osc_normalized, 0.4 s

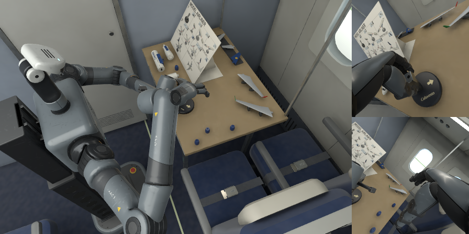R 474 -171 1217, 30 7 -95, 94 17 31, 96, tips 17 -13 122, 29 106 123, 6 107 125, -18 107 121. L 563 49 950, 2 3 -100, -88 -48 -3, 33, tips 16 -23 123, 26 -73 125, 6 -73 125, -13 -42 58. Base. Camera 210 -648 1939, 21 51 -84, 88 -47 -6

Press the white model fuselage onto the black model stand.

[0.000, 0.000, 0.000, 0.000, 0.000, 0.000, -1.00, 0.000, 0.000, 0.000, 0.000, 0.000, 0.000, 0.000, 0.000, 0.000, 0.000, 0.000, 0.000, 0.021, -0.025, 0.008, 0.000, 0.000, 0.000, 0.05, 0.006, 0.004, 0.003, 0.000, 0.004, -0.001, 0.000, 0.002, -0.001, 0.001, 0.006, 0.031, 0.000, 0.000, 0.000]
